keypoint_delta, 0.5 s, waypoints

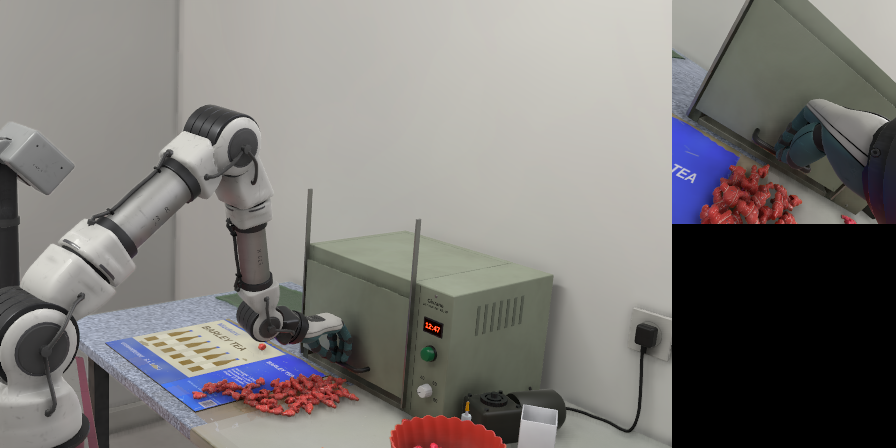R 33 625 1565, 39 87 32, 67 -50 55, 0, tips 14 41 123, 21 51 126, 4 48 124, -12 51 121. Camera 693, 1 21 98, 100 -6 0

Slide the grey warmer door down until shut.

R500510500501501501501501501t501503499i500497499m500501500r500500500
